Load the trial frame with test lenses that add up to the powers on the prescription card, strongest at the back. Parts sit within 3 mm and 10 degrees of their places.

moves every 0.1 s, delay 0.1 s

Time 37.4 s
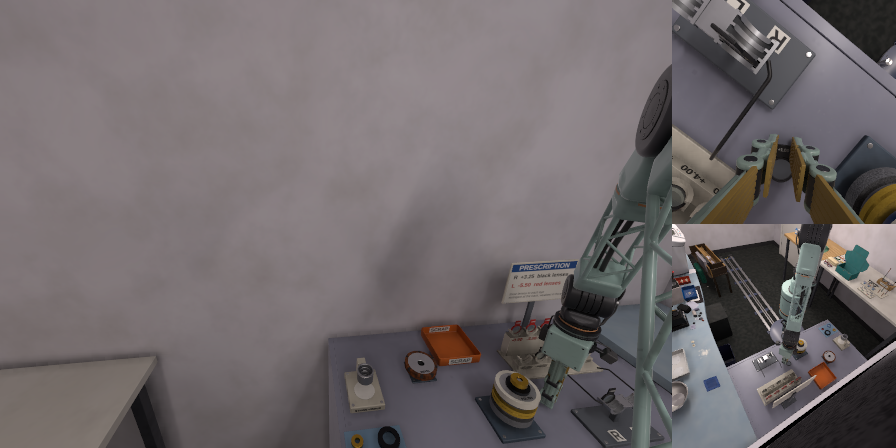C520 R656679386500600501420500440018e620494336

R500449500
R501451500499501501500
R503463498499504502500
R505477496500508503500
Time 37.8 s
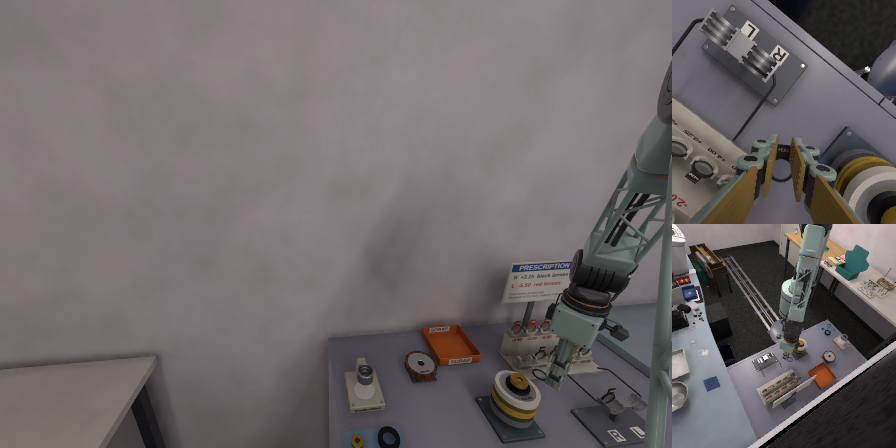C520 R656660386500600501420501440018e613483326

R506490495500511504500
R506494495500513505500
R505495496500516506500
R505496495501518507500
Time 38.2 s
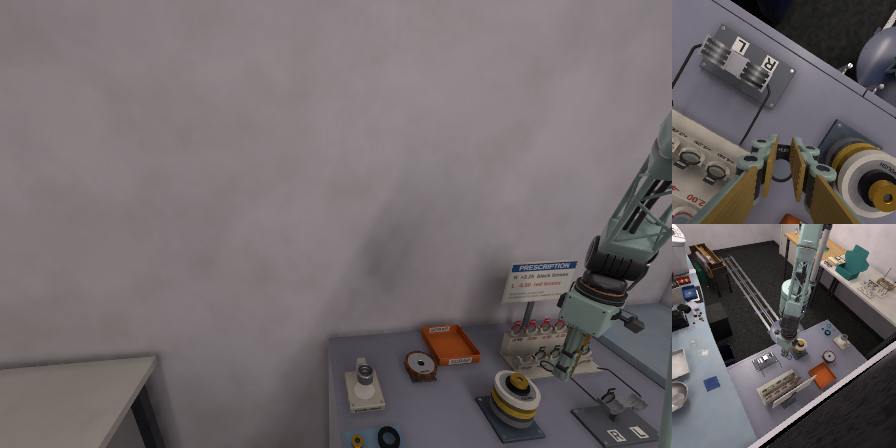C520 R658653384496600501412497452018e614480321

R505496495501518508500
R505497496501518509500
R505497496500518509500
R504498496500517509500
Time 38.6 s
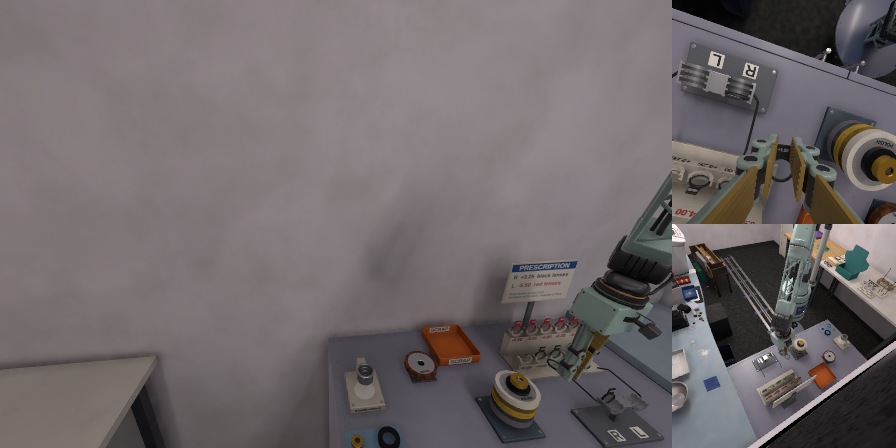C520 R660651383486599505404488476018e619481318

R502499498500511506500
R501499499
R500500500
hold
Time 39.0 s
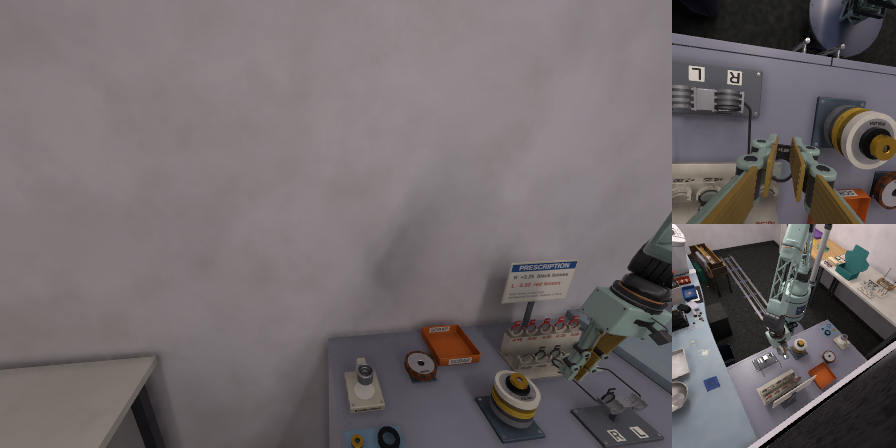C520 R661651382478597508403479492018e624483317

R500500500500501500500
R501499499500507503500
R503498497500514507500
R504498496501517510500
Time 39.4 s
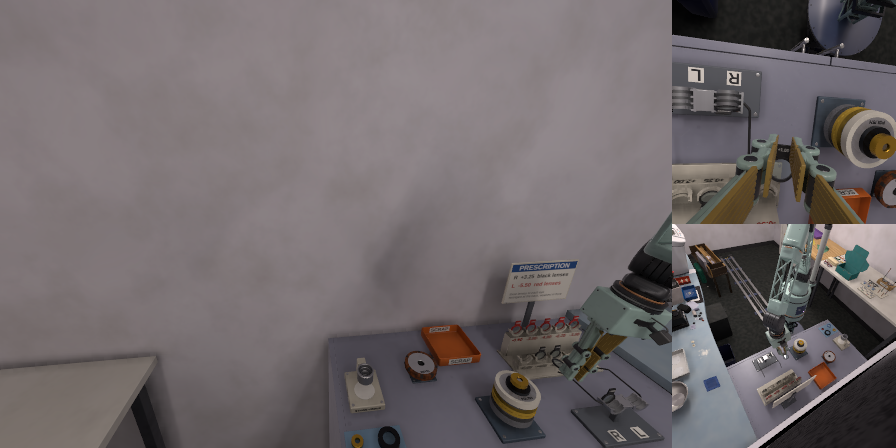C520 R661651381478597508402478496018e624482316

R504498497501517511500
R504498497501517511500
R504499497500518511500
R503499497500517512500
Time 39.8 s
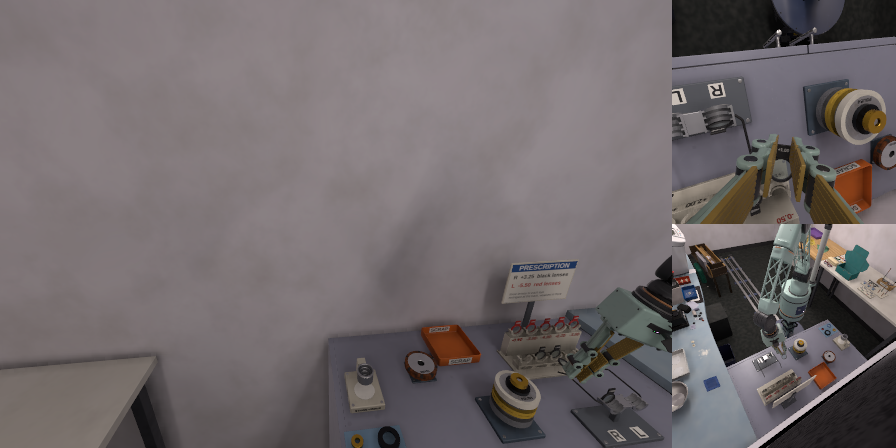C520 R663650380466593516410463522018e632485312

R503498497500517512500
R504498497500516512500
R503499496500516512500
R503499497500516513500
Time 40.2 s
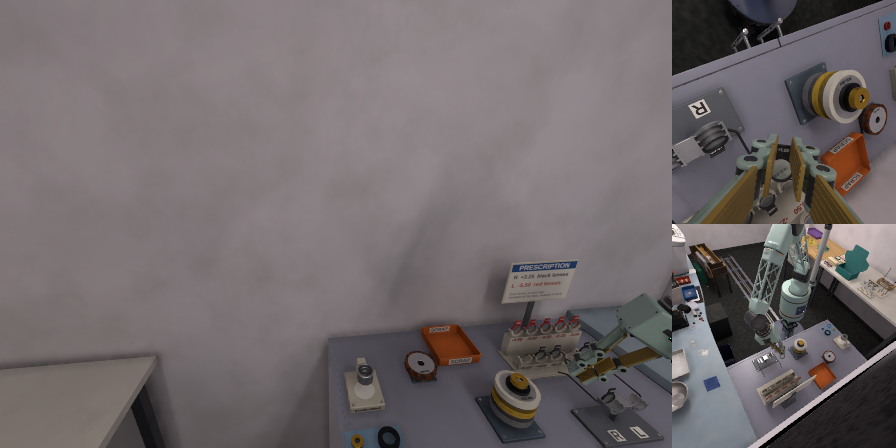C520 R664649379458587524422452540018e638487310

R503499497500516513500
R504498497500516513500
R503499497500516513500
R503499498500516513500
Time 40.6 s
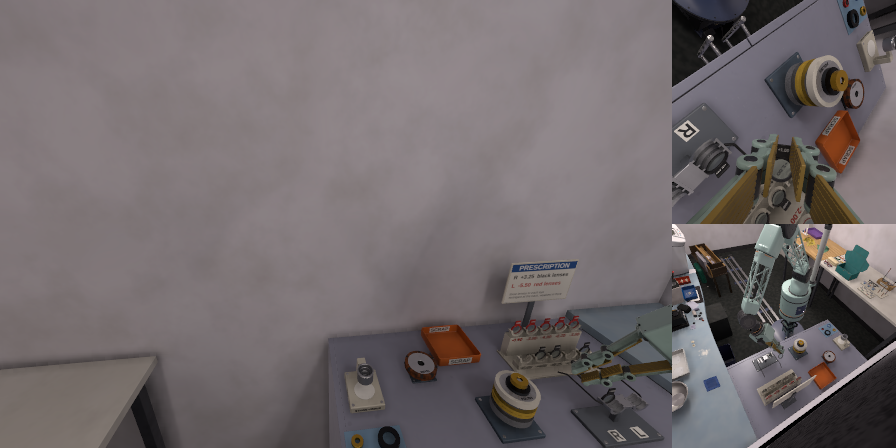C520 R666648378449578535446439558018e647492305

R503498498501515514500
R504498497501515514500
R504499497500515515500
R503499497500514515500
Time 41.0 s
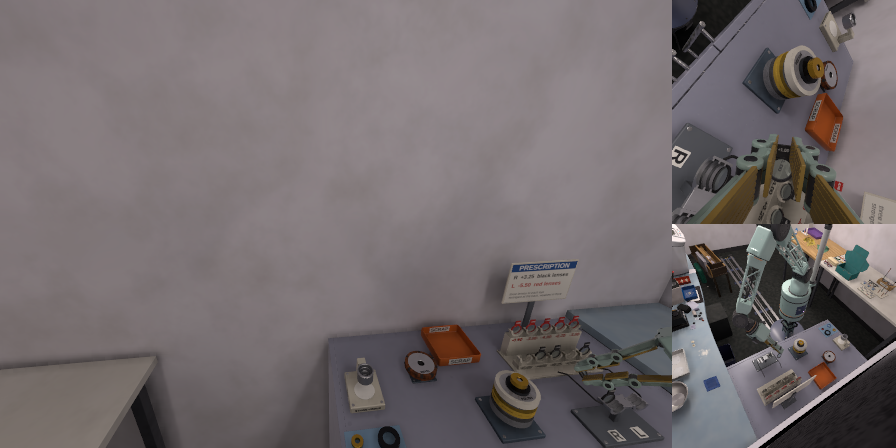C520 R667648377445569546469432566018e652495302

R503499498500514515500
R503498497501514515500
R503499497501514515500
R503499497501514515500
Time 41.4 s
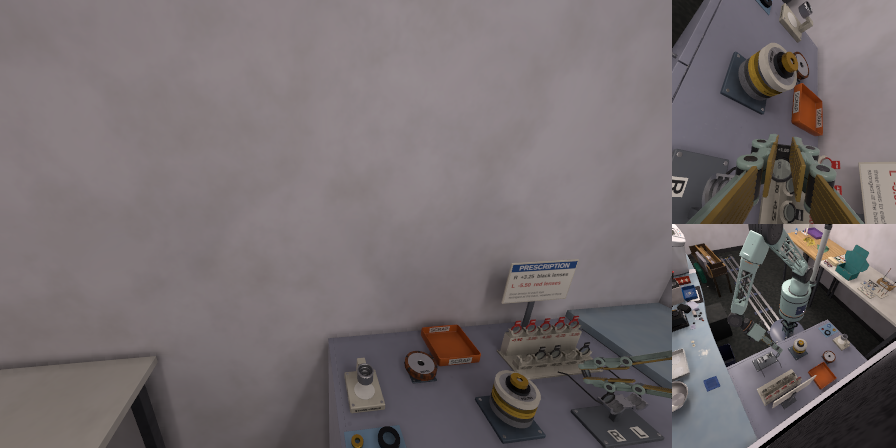C520 R668647376442558557498428570018e660499298

R503499497500513515500
R504499497500513516500
R504498497500513516500
R504499497501513516500
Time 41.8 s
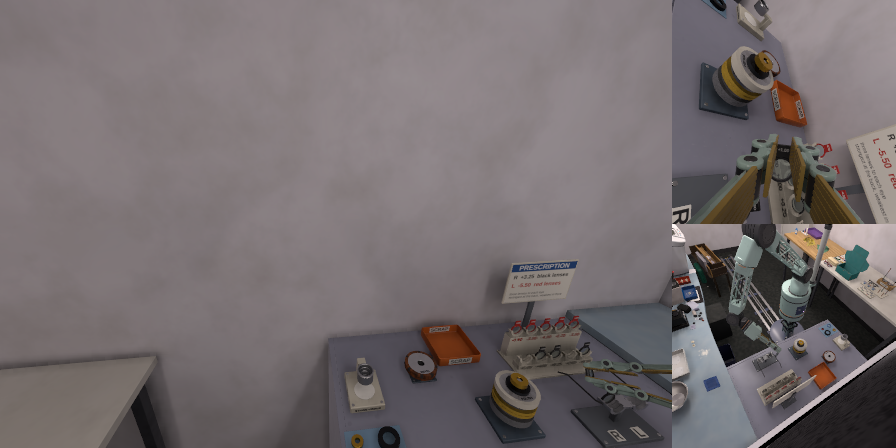C520 R669647374443545569526431567018e667504294

R503498497501513516500
R504498497501512516500
R503499497501512516500
R504499497501512516500
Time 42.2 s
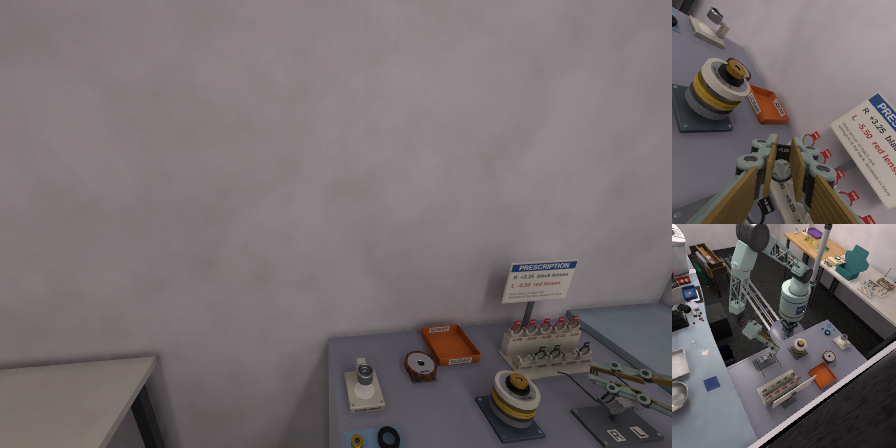C520 R671646373448533579553440560018e673509290

R504499497501512517500
R504498497501512517500
R505499496502512517500
R505498495502511516500
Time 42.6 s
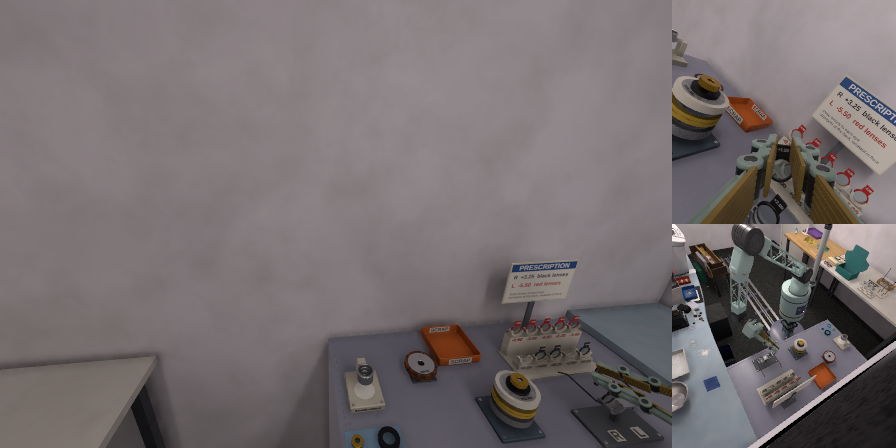C520 R672645372457521588575455548018e678515287

R505499496502511516500
R505499496501511517500
R507498495502512517500
R508498494502512516500
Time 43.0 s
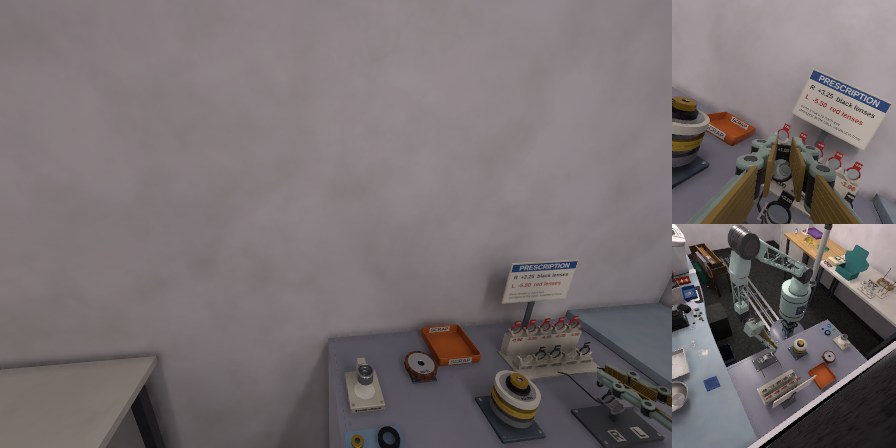C520 R675645370468510594590473533018e683520285

R508499494502512515500
R510499492502511514500
R512500491502510512500
R512507491501506507500
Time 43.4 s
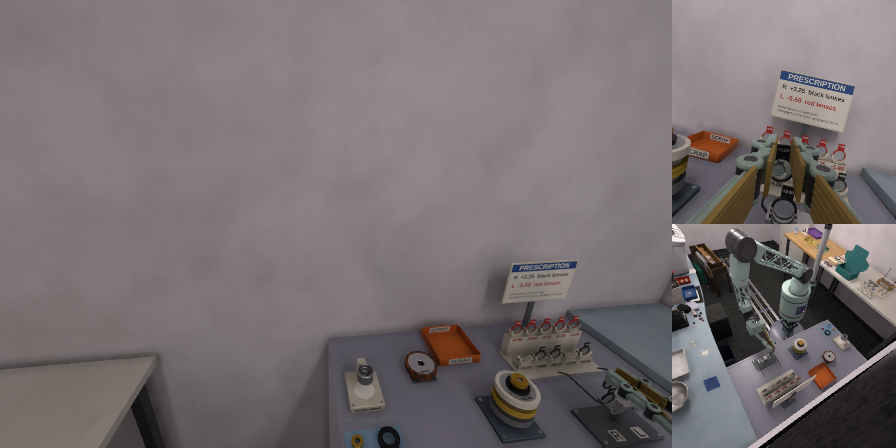C520 R678644368484502599598493517018e686524282

R511515494501502503500
R507520499
R502521503
R499517505
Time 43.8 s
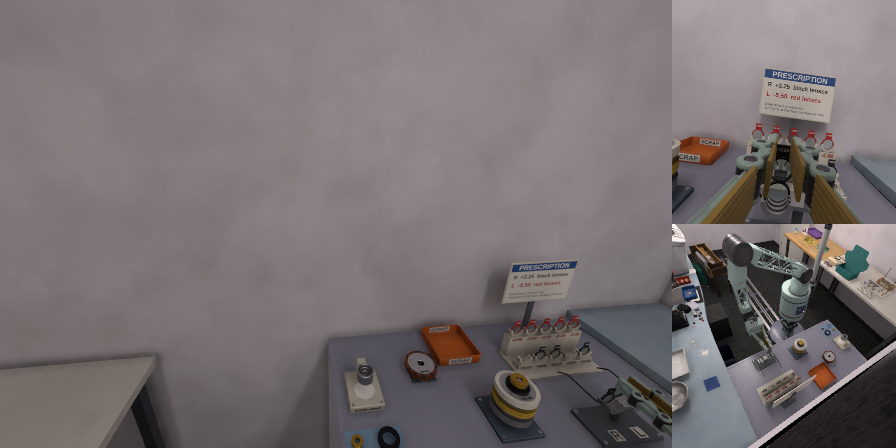C520 R682649365488500599599500512018e691531281

R499511503
hold
R500501500
hold
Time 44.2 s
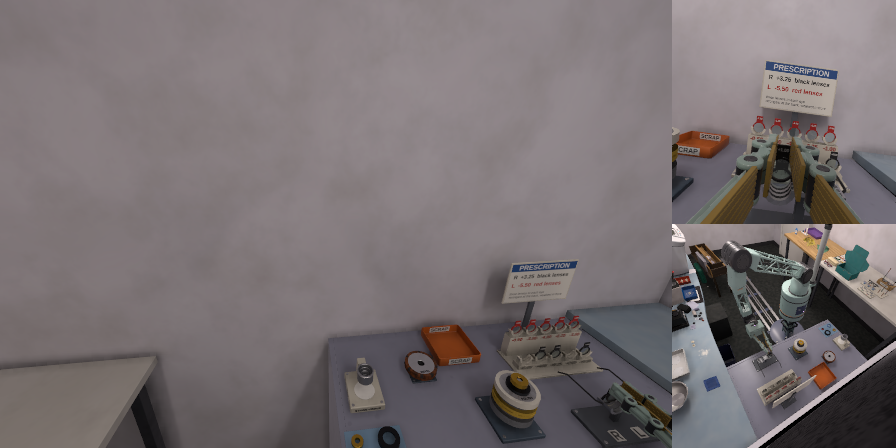C520 R682654366489500599599500511018e693536283

hold
R500501500
R501503499
R501506499
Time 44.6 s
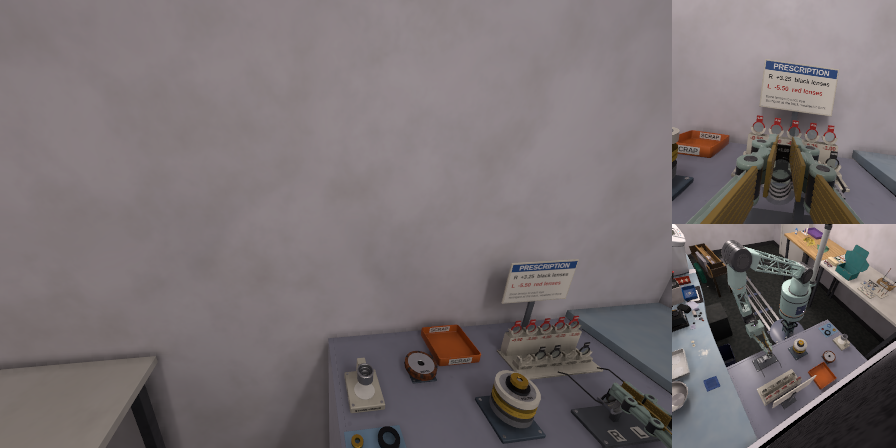C520 R682654366489500599599500511018e693536283

R501506499
R500506500
R500506500
R500507500
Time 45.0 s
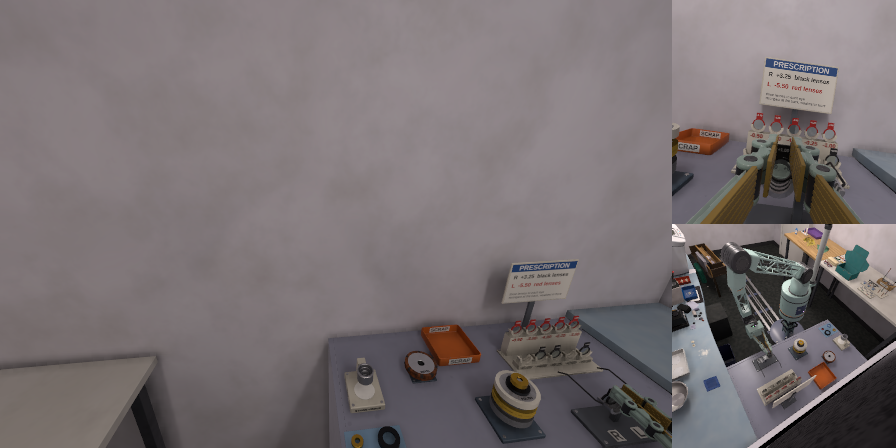C520 R683656366488500599599500512018e694538283

R500507500
R499505500
hold
hold
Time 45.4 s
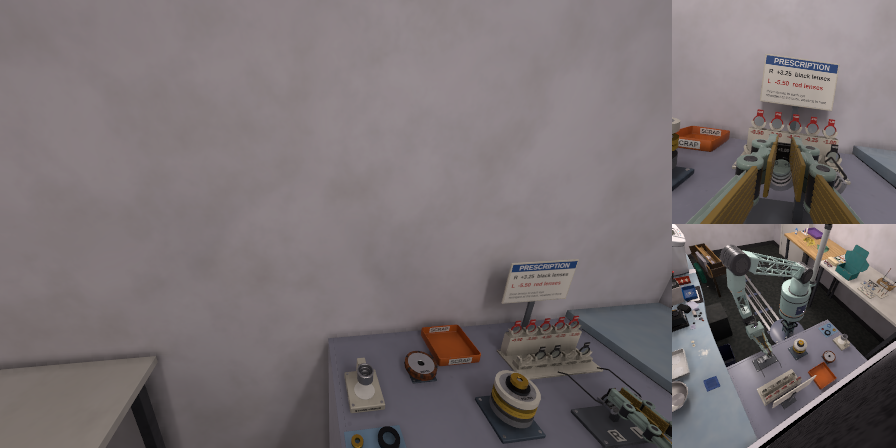C520 R682659366489500599599500511018e696541283

R500500500500500500500
hold
hold
hold
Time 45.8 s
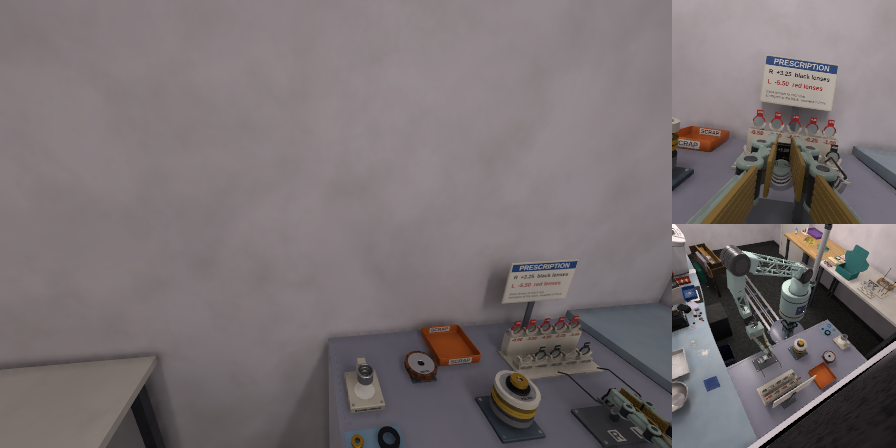C520 R682659366489499599599500511018e696541283

R500500500500500500516
hold
hold
hold
hold
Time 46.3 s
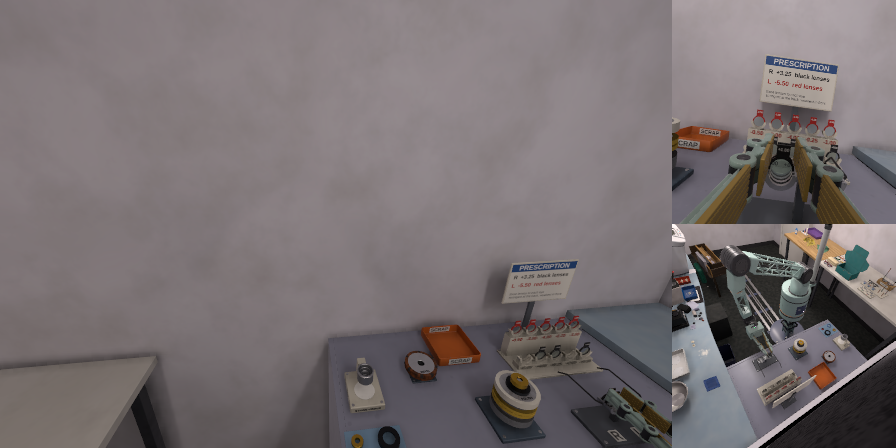C520 R682659366489499599599500511034e696542283

R500495500499500500500
R500488501
R500478506
R501472513499499499500
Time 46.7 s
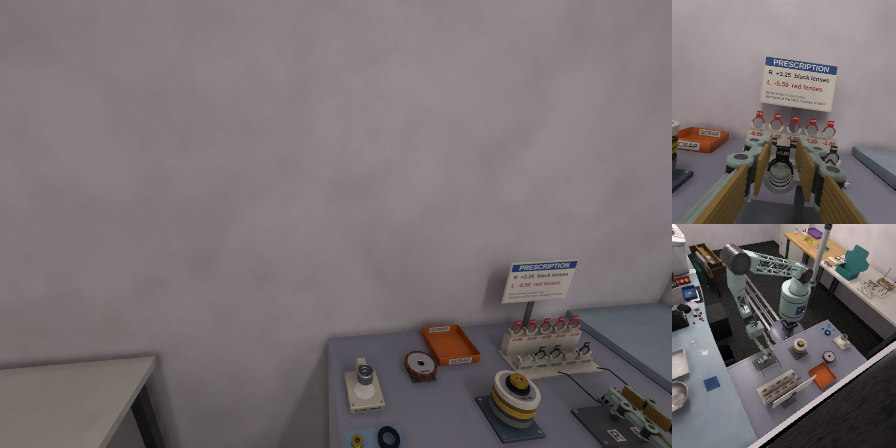C520 R682656366489500599599500511034e693536283

R501473525496497497500
R502481534491495495500
R502491538485495496500
R502497535481496497500
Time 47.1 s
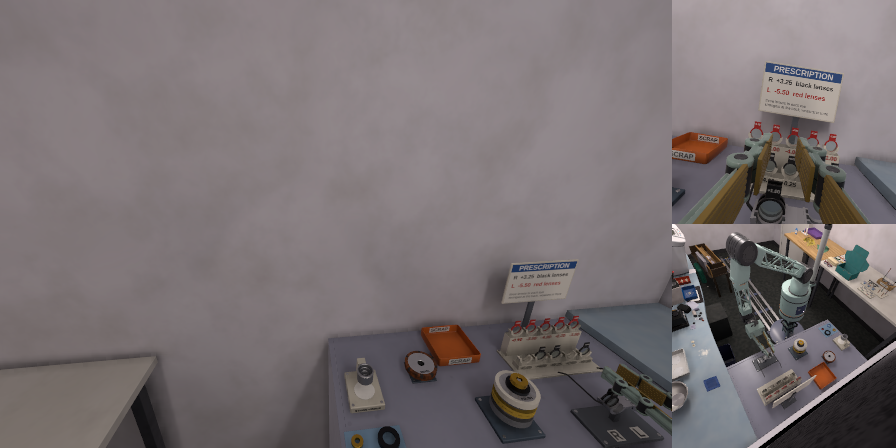C520 R683647377484509598599497517034e681520290

R502500531479499498500
R502502529479502498500
R502503528479504498500
R502504529479505497500
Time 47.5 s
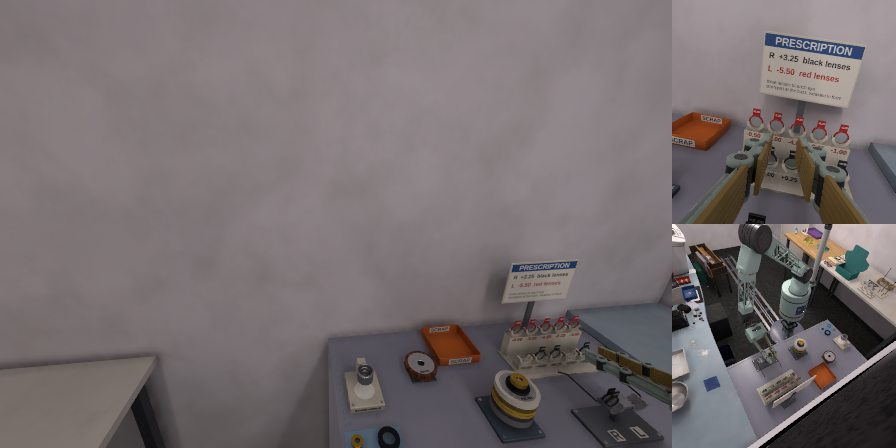C520 R684646389481531593598500520034e668507296

R502506531479506497500
R502507534481506496500
R503511534485506496500
R502515533490504497500
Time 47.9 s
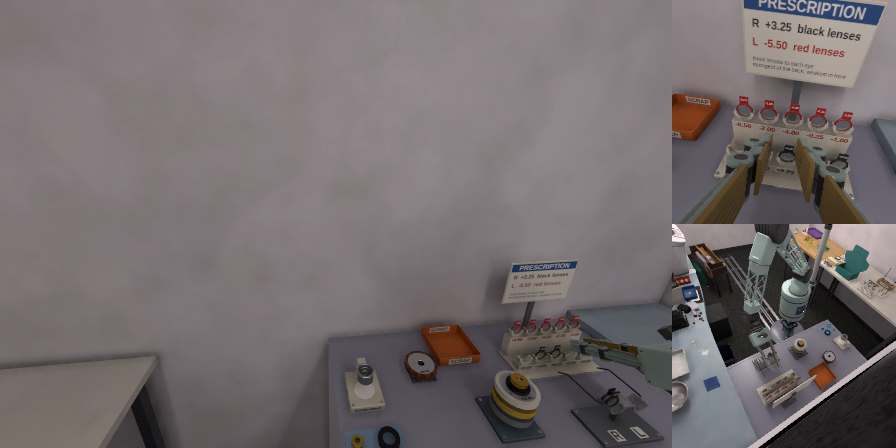C520 R685649401487555582599502515034e652496305

R501518525495502498500
R500520517
R500517508
R499512504
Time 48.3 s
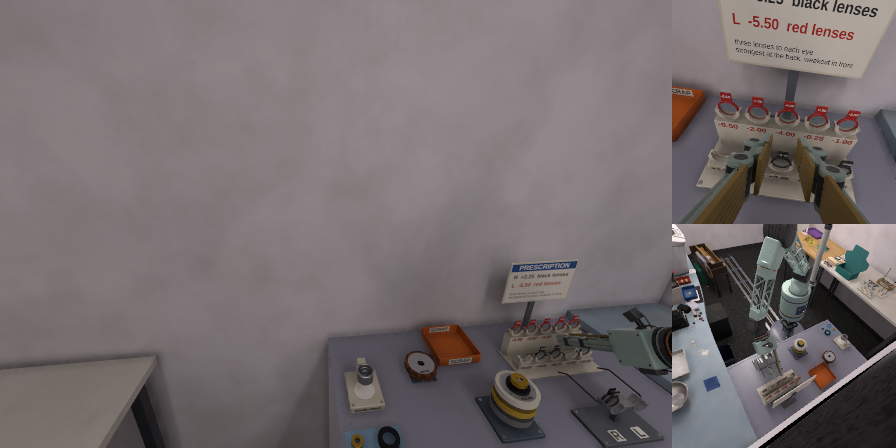C520 R685655412490563577599501512034e649498314

R500506501
hold
R500501500
hold
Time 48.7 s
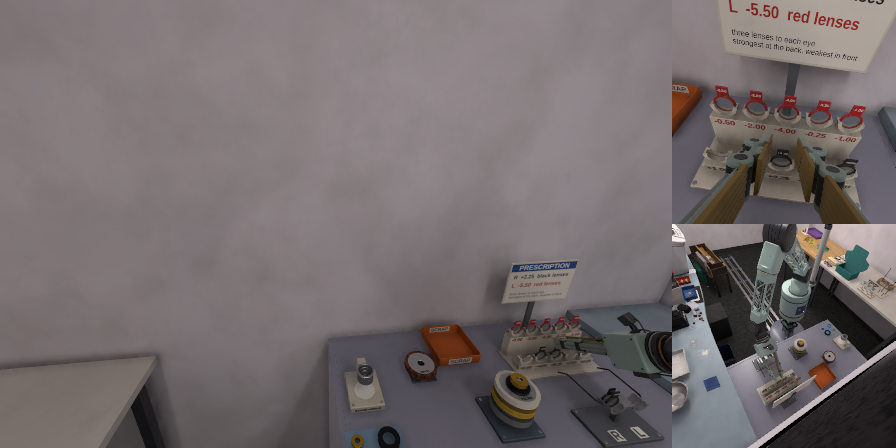C520 R685659413491563577599500512034e650500315

hold
R500503502
R499506504
R499510506
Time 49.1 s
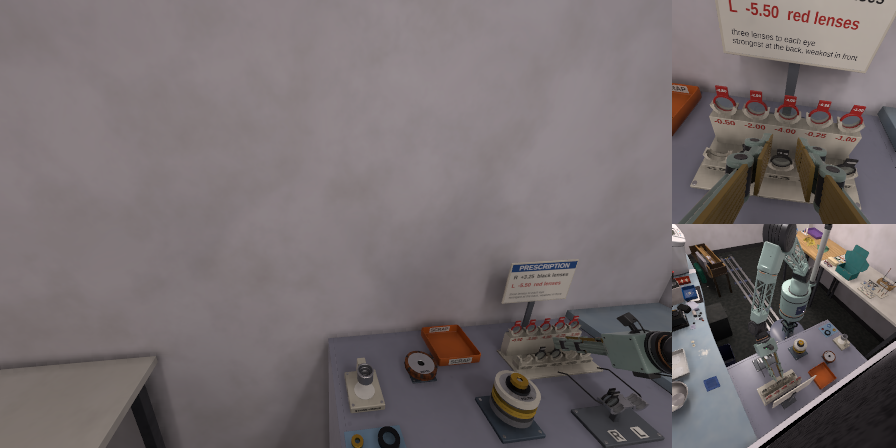C520 R685659414491563577599500511034e650501316

R499510507
R500508506
R500506505
hold
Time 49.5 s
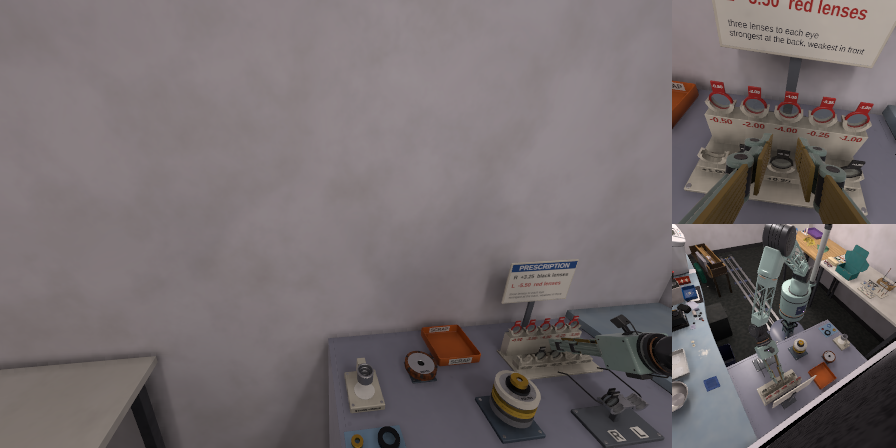C520 R685663416491563577599500512034e651504319

hold
hold
R500500500500500500480
hold
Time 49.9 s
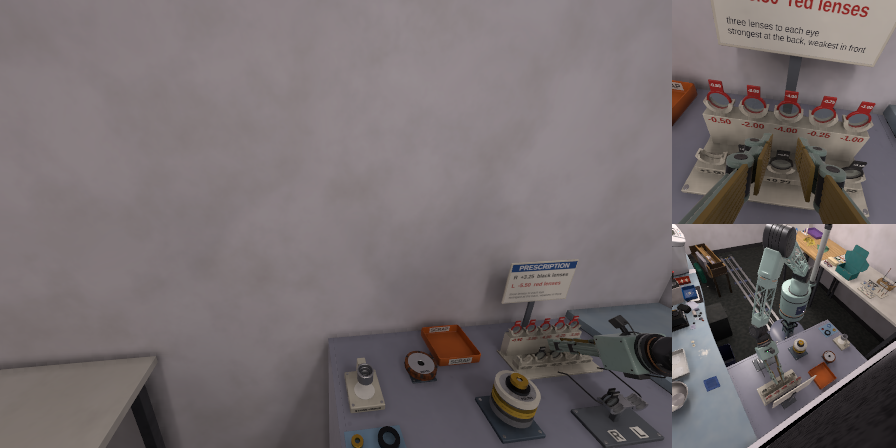C520 R685663417491563577599500511034e651504319

hold
hold
hold
hold
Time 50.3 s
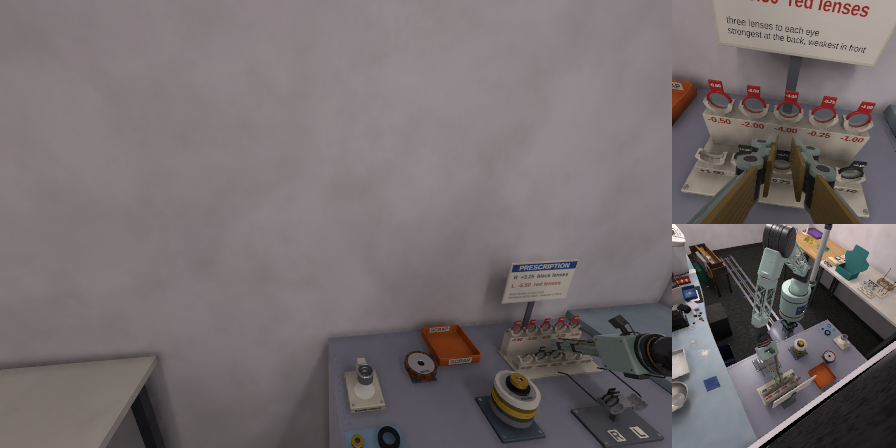C520 R685663417491563577599500512018e651504319

R500497500
R500488500500500500495
R500478497
R499472490
R499470481
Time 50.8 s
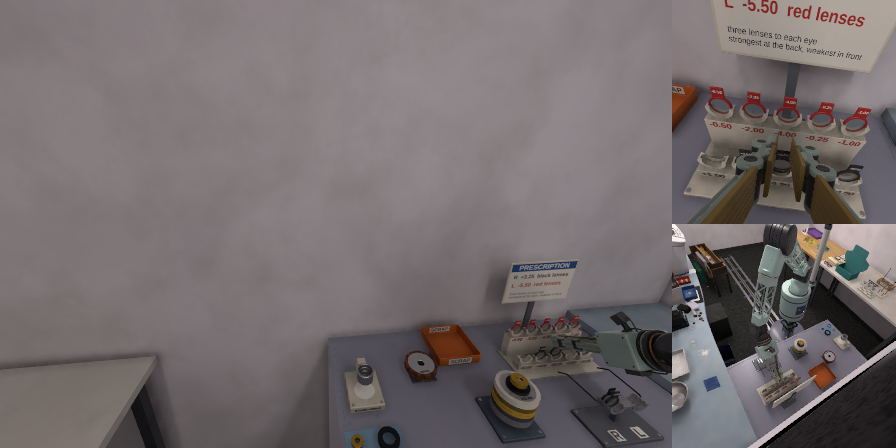C520 R685658416491563577599500511018e648499316

R499472469
R499475458
R498479452
R498482450
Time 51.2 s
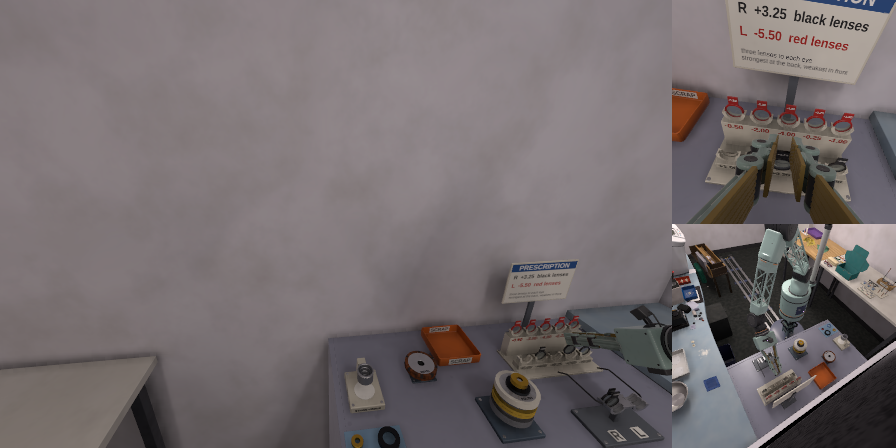C520 R684646402492563578599499510018e644489303

R498485449499499501500
R499485449
R499485449
R499488451
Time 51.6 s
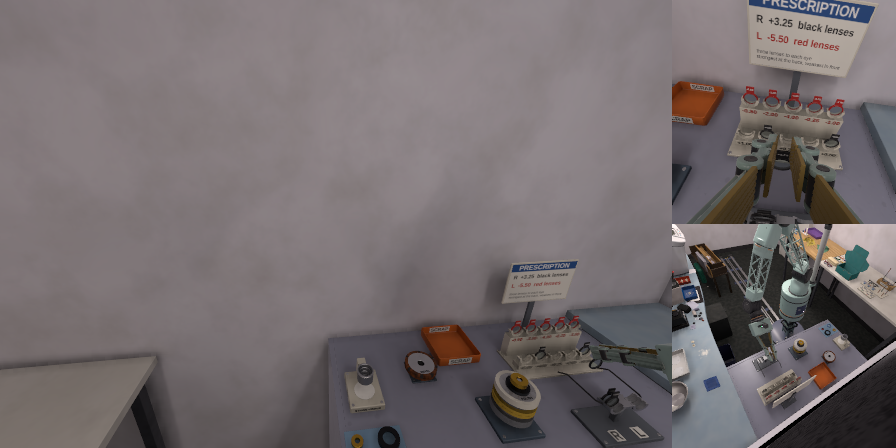C520 R684640384493562578599499510018e643483292

R498493457
R498502466
R498514479
R499522491
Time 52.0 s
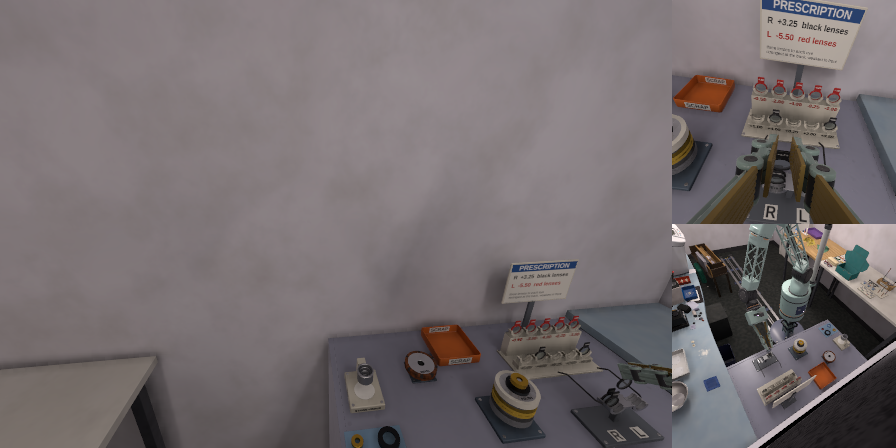C520 R683637366492563578599499511018e642478281

R499526502
R499524506
R499518506
R499511504
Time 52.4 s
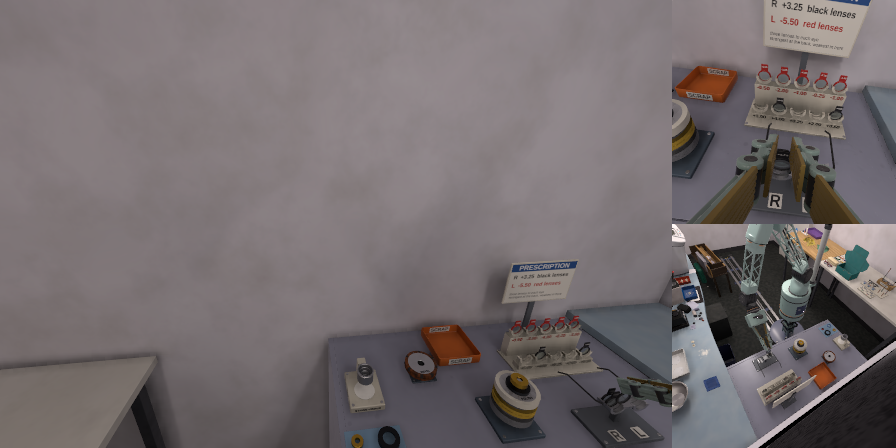C520 R682648365491563577599500512018e650485284

R499504501
hold
hold
hold
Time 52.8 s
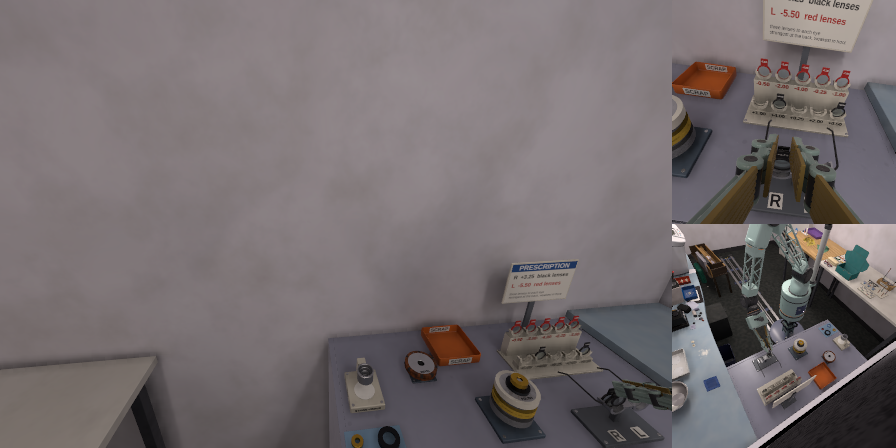C520 R682649366491563577599500511018e651486284

R500502500
R501504501
R501506501
R500506500
R500506499
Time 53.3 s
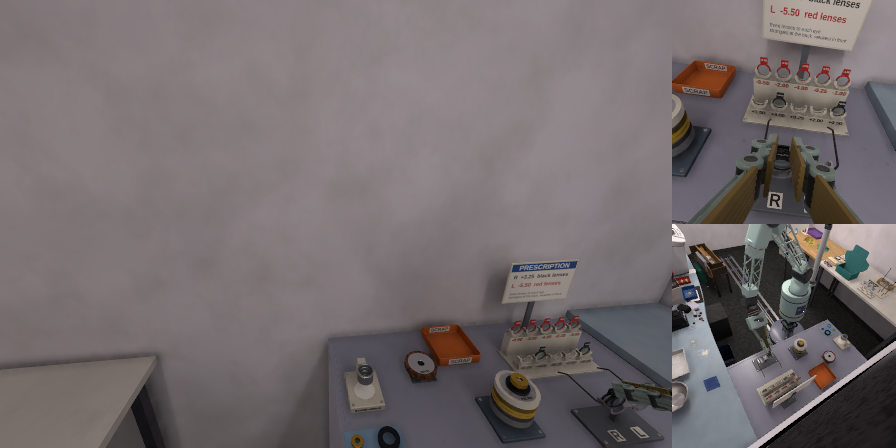C520 R682651366491563577599500511018e652487285

R500506500
R500506500
R500506500
R500504500
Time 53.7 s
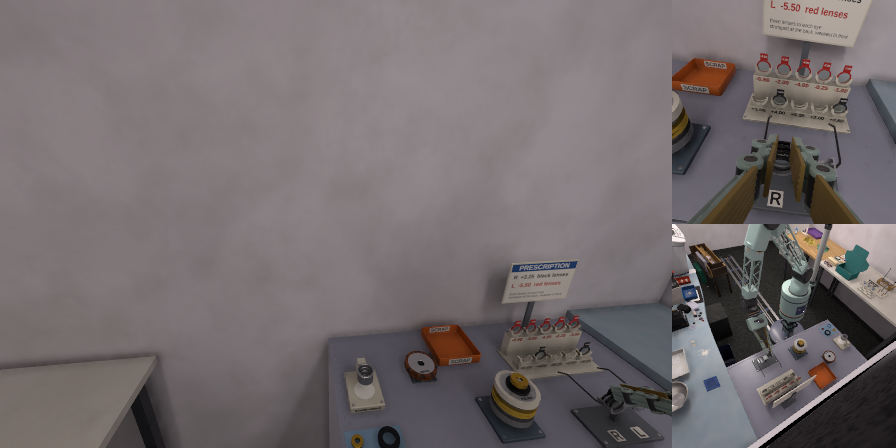C520 R682653366491563577599500511018e654489286

hold
R500501500
hold
R500501500500500500516
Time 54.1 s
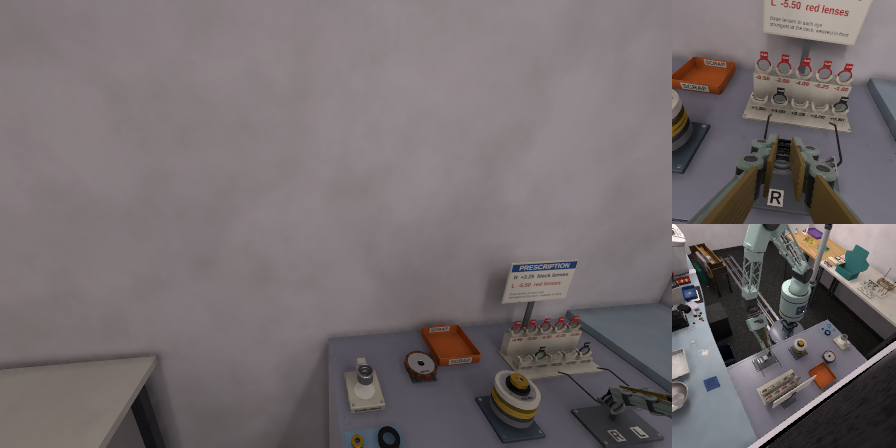C520 R682654366491563577599500511018e654489286

hold
hold
hold
hold
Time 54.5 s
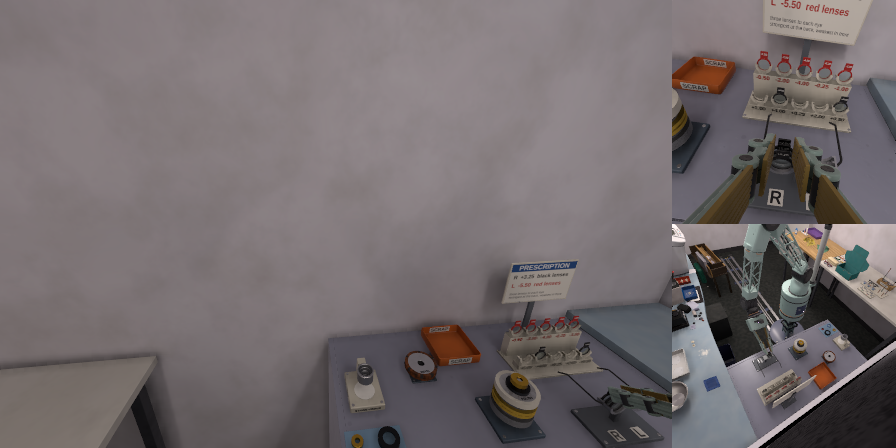C520 R682654366491563577599500511032e655490286

R500494500
R500487500
R500479508
R501476520
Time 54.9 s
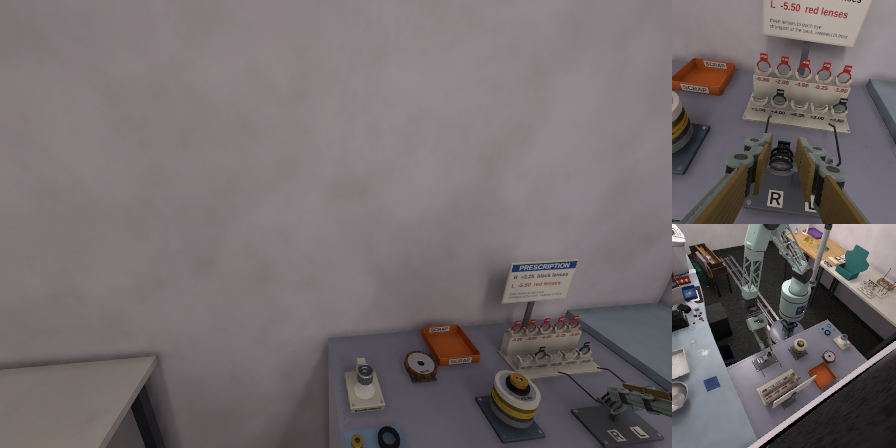C520 R682652366491563577599500511034e653488285

R501477535
R502480546501500500500
R502486554
R502490557503501500500
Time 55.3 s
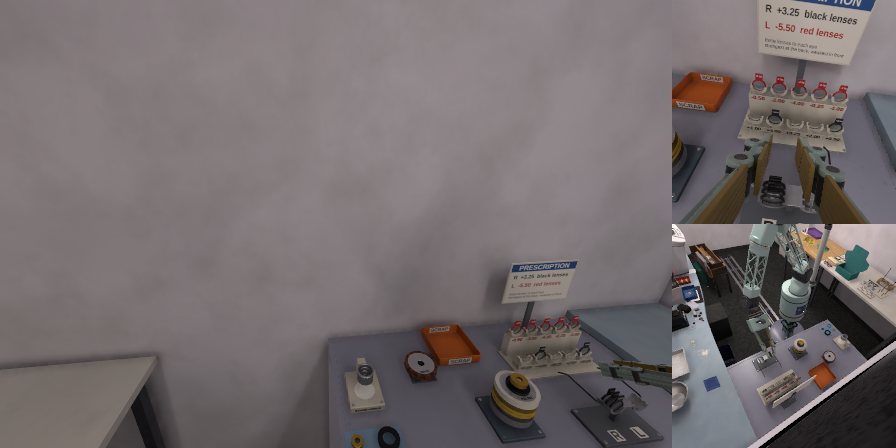C520 R683642381491563577599500512034e644484293

R501494557
R501496556504501500500
R501499557
R501503556504500499500
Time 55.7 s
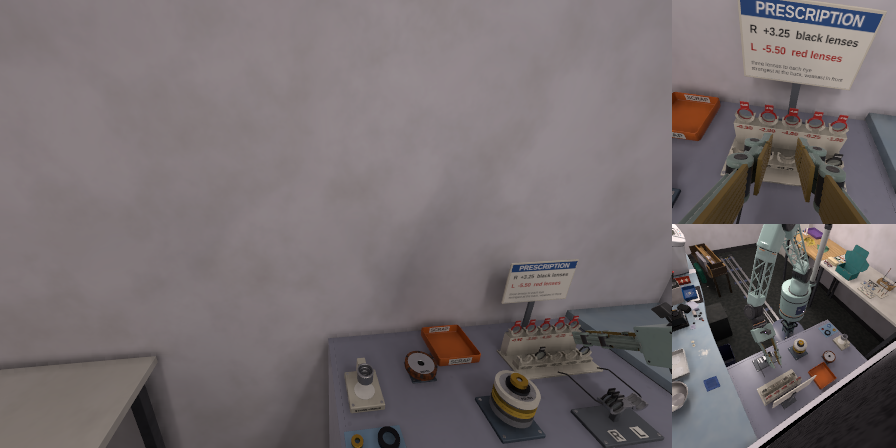C520 R684640402490562578599501512034e642486302

R501506550
R501508541
R500508528
R499508518
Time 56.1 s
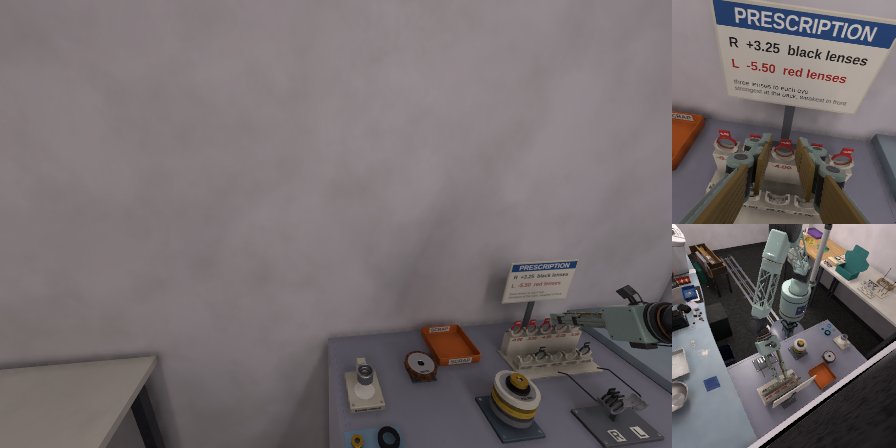C520 R684642422490560579599500513034e642493314

R500506509
hold
R500500500501501500500
hold
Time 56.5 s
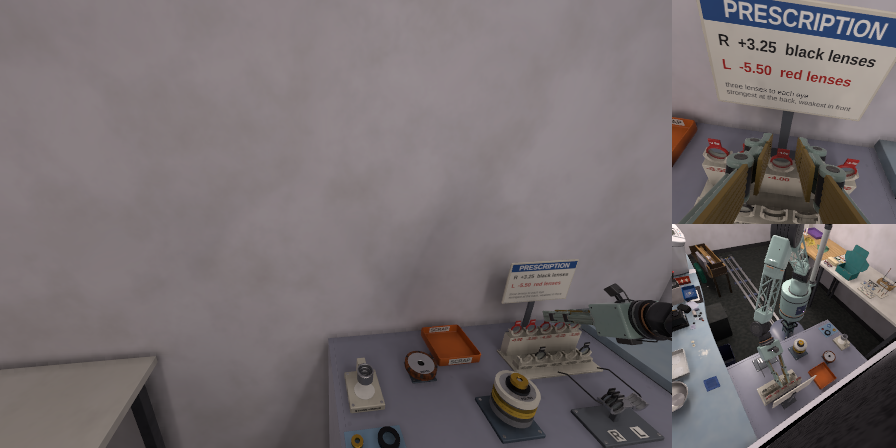C520 R684644427490559580599500512034e642495318

hold
R500502502
R500505504
R500509507
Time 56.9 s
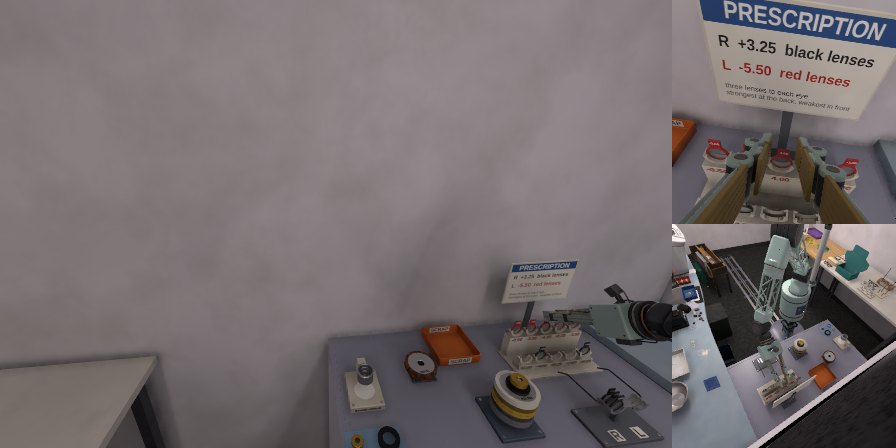C520 R684644427491559580599500511034e642496318

R499510508
R499509507
R499506504
R500503501
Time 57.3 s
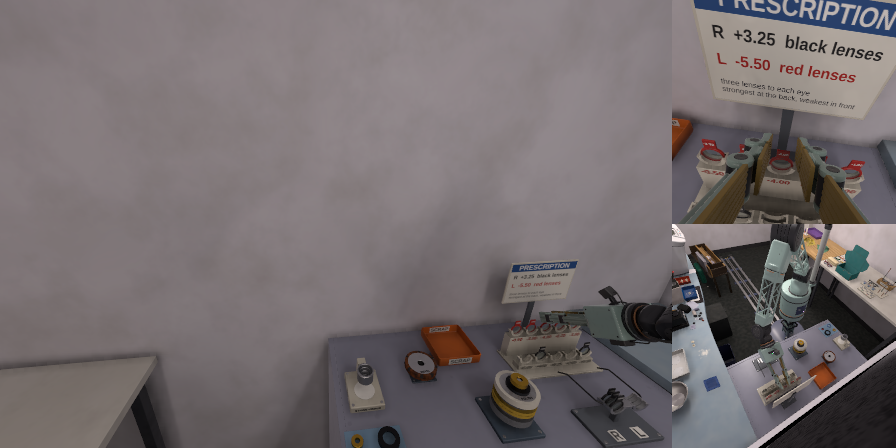C520 R683648430491559580599500512034e643498321

hold
R500500500
R500500500500501500480
hold
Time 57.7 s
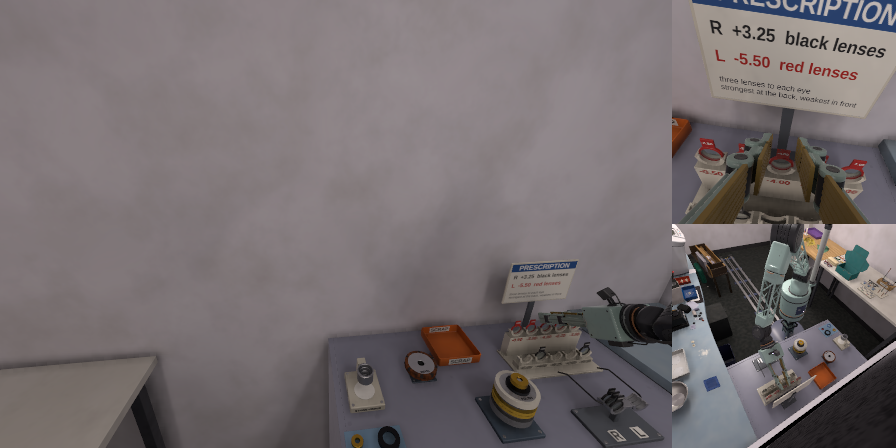C520 R683649431491559580599500511034e644499321

R500500500500500500500
hold
hold
R500493500
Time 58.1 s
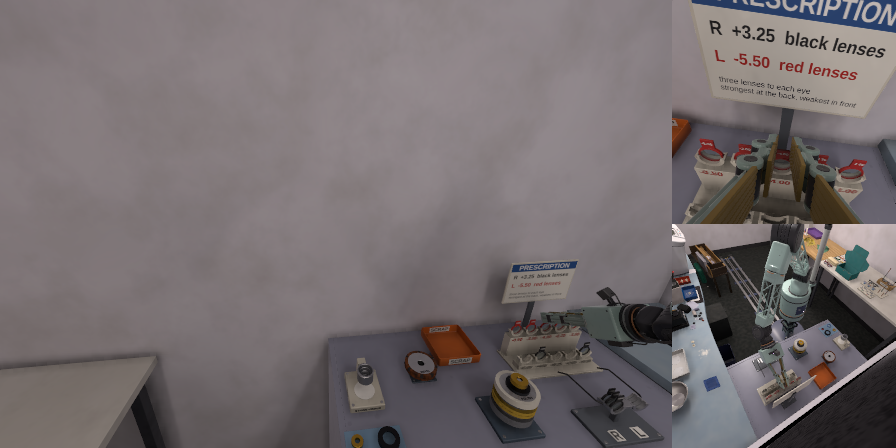C520 R683649431491559580599500511018e643499321

R500483500500500500495
R501476494
R503476487
R507482473
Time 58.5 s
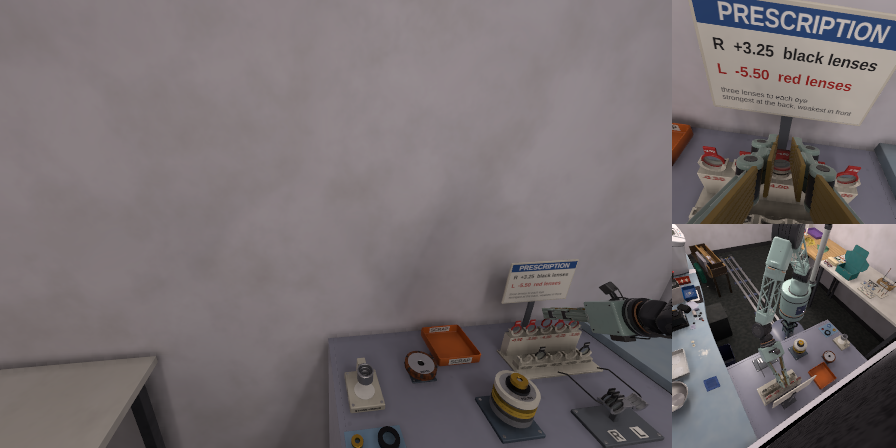C520 R684643430491559580599500511018e641495319

R510489460
R513496451
R514502447
R514505446
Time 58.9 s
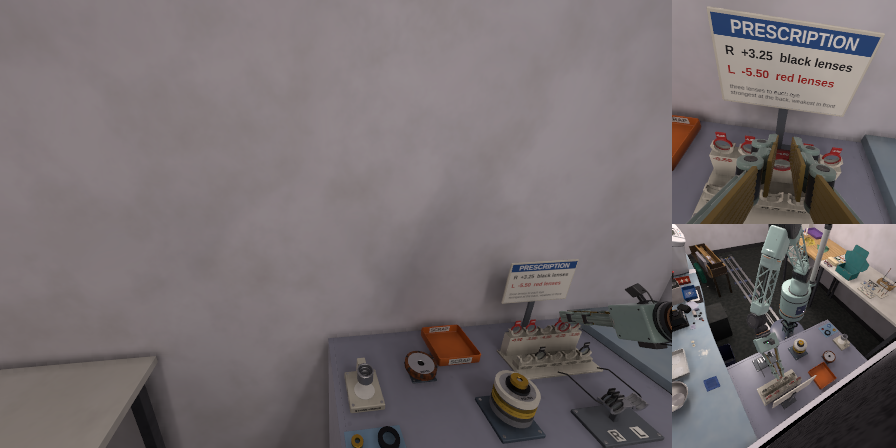C520 R687637416492559581599499510018e642489309

R514506446
R513506446
R514507447
R513509450
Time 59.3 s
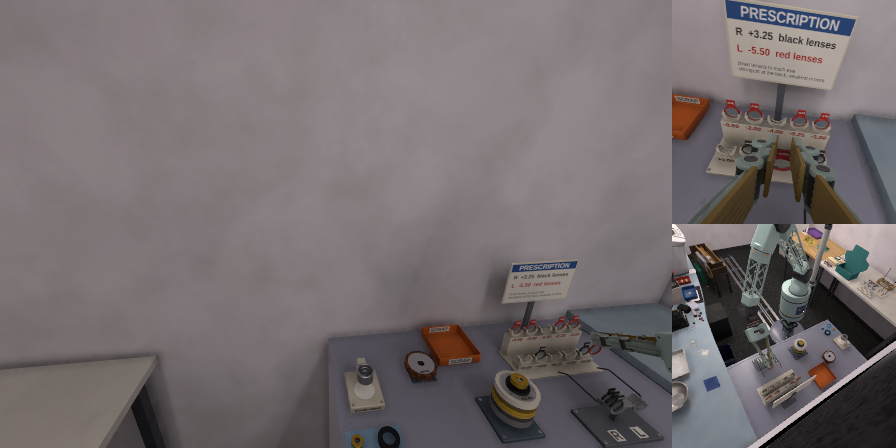C520 R693639393492558581599499510018e648488296

R512511455
R510515465
R507518476
R504518489
